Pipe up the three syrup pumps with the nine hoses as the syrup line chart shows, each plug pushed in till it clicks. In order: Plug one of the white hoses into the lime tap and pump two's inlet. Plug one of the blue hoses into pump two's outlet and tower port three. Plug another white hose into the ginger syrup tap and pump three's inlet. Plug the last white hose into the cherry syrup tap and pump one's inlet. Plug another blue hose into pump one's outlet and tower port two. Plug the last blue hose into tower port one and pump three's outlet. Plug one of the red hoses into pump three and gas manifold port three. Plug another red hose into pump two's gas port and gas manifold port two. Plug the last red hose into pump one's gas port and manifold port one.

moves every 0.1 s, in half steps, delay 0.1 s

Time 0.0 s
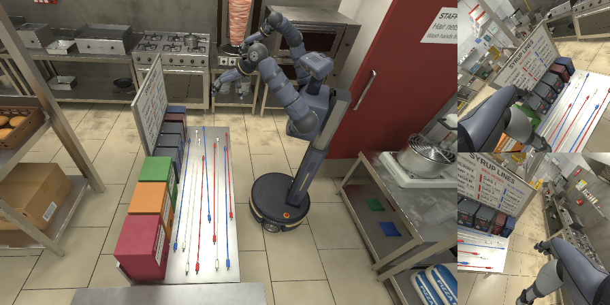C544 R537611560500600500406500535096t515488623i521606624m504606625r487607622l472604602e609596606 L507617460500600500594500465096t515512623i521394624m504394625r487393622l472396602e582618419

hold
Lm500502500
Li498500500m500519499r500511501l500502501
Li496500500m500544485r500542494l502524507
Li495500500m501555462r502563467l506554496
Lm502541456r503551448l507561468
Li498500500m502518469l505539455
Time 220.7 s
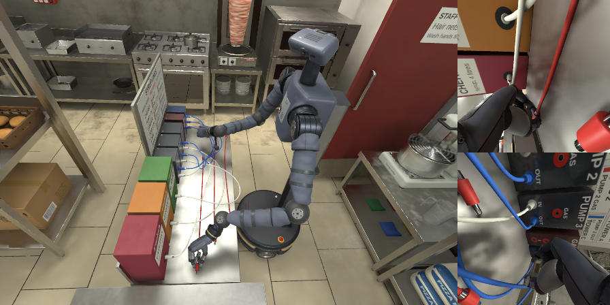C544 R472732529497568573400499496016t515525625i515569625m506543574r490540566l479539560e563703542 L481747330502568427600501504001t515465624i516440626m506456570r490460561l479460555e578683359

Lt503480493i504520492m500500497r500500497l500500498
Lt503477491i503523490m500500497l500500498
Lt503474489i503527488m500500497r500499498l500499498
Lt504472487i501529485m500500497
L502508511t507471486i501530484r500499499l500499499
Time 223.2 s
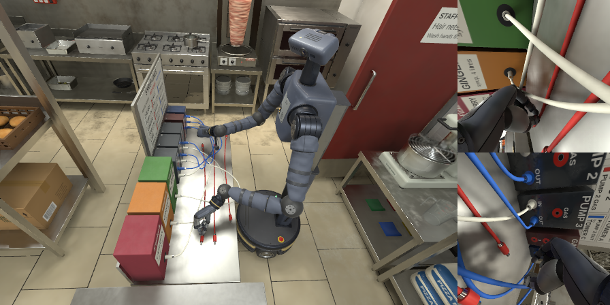C544 R472732529497568573400499496016t515525625i515569625m506543574r490540566l479539560e563703542 L483746366502568427600501504000t512458624i516446626m506456574r490460565l478461559e578694372

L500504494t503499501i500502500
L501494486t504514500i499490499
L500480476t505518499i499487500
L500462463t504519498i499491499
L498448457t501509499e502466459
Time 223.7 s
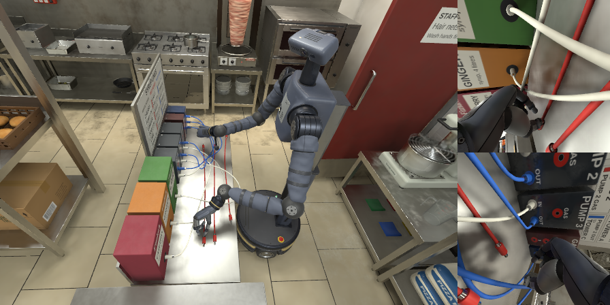C544 R472732529497568573400499496016t515525625i515569625m506543574r490540566l479539560e563703542 L483743363502568427600500504008t516470624i516437626m506456574r490460566l478461559e579693370

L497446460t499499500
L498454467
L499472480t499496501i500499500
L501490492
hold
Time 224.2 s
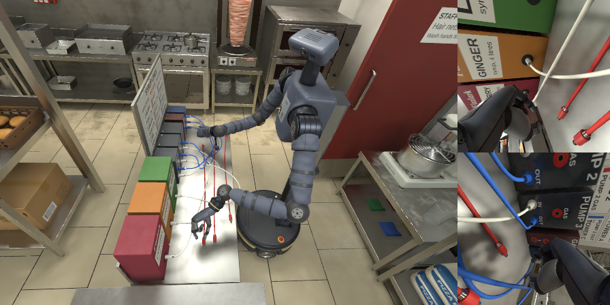C544 R472732529497568573400499496016t515525625i515569625m506543574r490540566l479539560e563703542 L482732354502569427600500504010t515472624i515437625m506456574r490460566l478461559e579685361

L500500500
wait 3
R500512487499498498500t500502500i500499500 L503510500
R499526474499494498500t501512497i502489497m500500499r500500499l500501499 L505522503
R501536465500492500500t500504500i500496500m500500501r500501500l500501500 L507526505
R501540462500492500500t501511497i501489497m500500499r500500499l500500499 L507528505
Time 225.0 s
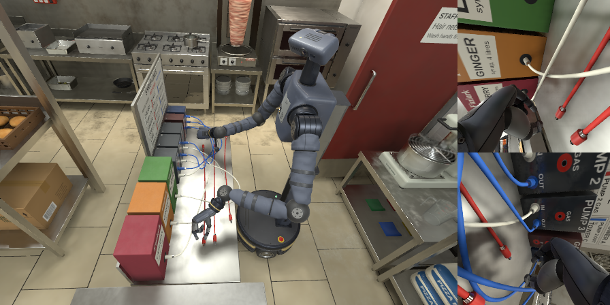C544 R472735526496568573400500494012t515528624i515566625m506543574r490540566l479539560e563703540 L483734355502568427600500504010t515471625i515436625m506456574r490460566l478461559e580686362

R501538465500492500500t502522492i503479492m500500497r500500497l500500498 L510538505
R500534466500492500500t500503499i500497499m500501500r500499500l500499500 L511546509499498498500
R501528473t499490503i498510504m500500502r500500501l500500501 L507538515
R501522480 L502524517
R502516487t500492502i499507502 L499516514
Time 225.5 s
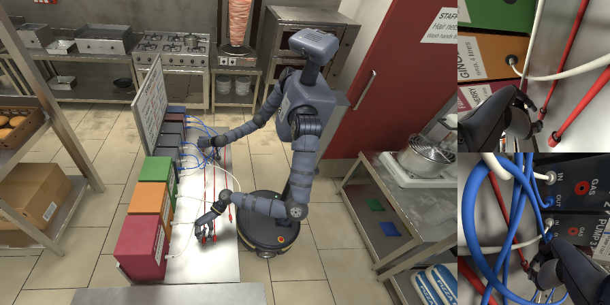C544 R472744517491568573401500488000t515537622i516557623m506544573r490540565l479539559e563703535 L485744357504568427600500505010t515471625i515436625m506456574r490460566l478461559e581690366

R502510493 L500510506
Ri500502500 L500506503
hold
Lt500499500
hold
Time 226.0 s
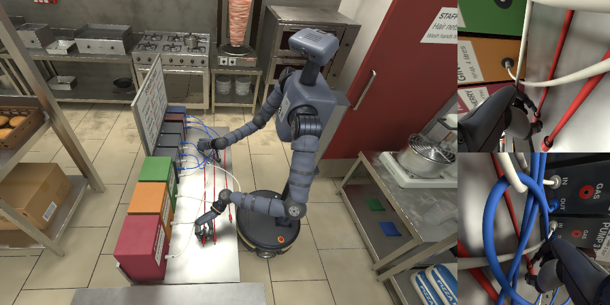C544 R472747515491568573401500488010t515529624i515565626m506543575r490540566l478539559e563703533 L485747359504568427600500505010t515471625i515436625m506456574r490460566l478461559e580691368

Rt499504500i500496500 Lt500496500i500503500
Rt500505500i501495500 L502500499t500494500i500504500
Ri501494500 Li500505500
Rt500504500i501494500 Lt501495500i501505500
Rt501506499i501492498m500500499 Lt501494498i501506498
Rt502519493i503480492m500500497r500500498l500500498 Lt502482493i503517493m500500497r500500497l501499498
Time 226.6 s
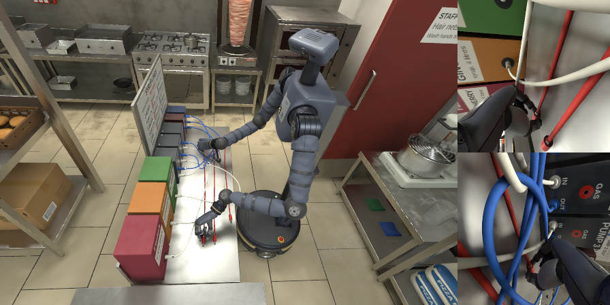C544 R472747515491568573401500488004t515533625i516560626m506543575r490540566l478539559e563703533 L485747359503568427600500505004t515466625i515439626m506456574r490460566l478461559e581691368

Rt503530487i505470485r500500497l501500497 Lt503474488i505526488l501499497
Rt503533485i506469484m500500497 Lt502482493i503518493m500500497r500500497
Rt504532486m500500497r500500497l501501497 Lt501487496i502513496m500500497r500500497l501499498
R500502500m500500497r500500497 Lm500500497r500500497l501499498
Rm500500497l500500498 Lm500500497r500500497l500500498
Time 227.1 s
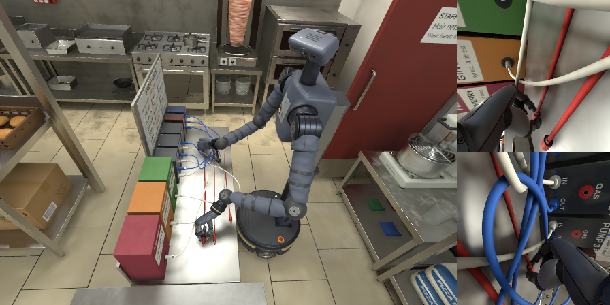C544 R472747515491568573401500488002t514534624i516558626m507544570r490540562l479540556e563703533 L485747359504568427600500505002t515465624i516440625m506456570r490460562l479460556e581691368

Rm500500497r500500497l500500498 Lm500500497r500500497l500500498
hold
R498500501m500500497r500501497l500501498 L501498502m500500497r500499497l500499498
R498492504500496497500 L507480505
R498480507500492494500m500500497l500501498 L516456510m500500497l500499498
R496470511502488493500m500501498r499501499 L530436519m500500497r499499499
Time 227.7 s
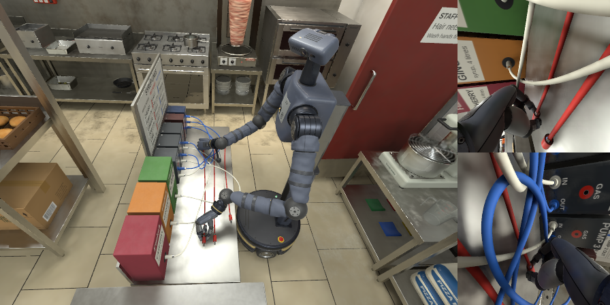C544 R472746515491568572401501486002t514534624i516558626m507544565r490541558l479541552e563703534 L486745359504568427600500505003t515465624i516440625m507456566r490459557l479459552e581691367

R496464514502484493500 L545428527500500497500t502485495i503514495m500499498e526474469
R497472515503480492500 L564440537500500494500t502482493i503518493r499499499
R496484517502476490500m500501499r500501499l500501500 L577458547501498492500t502479492i503521491r500498499
R496488517502474490500 L584470552501496489500t502477491i504523490
R497488518503476492500 L587476555500496487500t503474489i505526488
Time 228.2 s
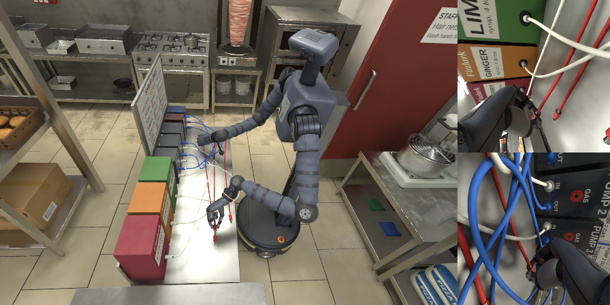C544 R471739519484568572405509470002t515534624i516558626m507545563r490542557l478541551e563703542 L500729368506569427600497504003t515465624i515440625m507455563r490458556l478459551e590686362

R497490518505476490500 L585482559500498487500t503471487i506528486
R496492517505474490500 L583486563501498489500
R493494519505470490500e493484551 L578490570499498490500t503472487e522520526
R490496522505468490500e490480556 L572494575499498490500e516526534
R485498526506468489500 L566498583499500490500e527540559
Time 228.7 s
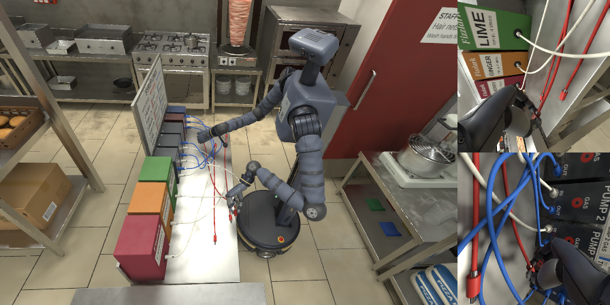C544 R469736523471566569417519448003t515534624i516558626m507545563r490542556l478542551e563700554 L523724385513568428599487506002t515464624i516440625m507455563r490457556l478459551e599688366

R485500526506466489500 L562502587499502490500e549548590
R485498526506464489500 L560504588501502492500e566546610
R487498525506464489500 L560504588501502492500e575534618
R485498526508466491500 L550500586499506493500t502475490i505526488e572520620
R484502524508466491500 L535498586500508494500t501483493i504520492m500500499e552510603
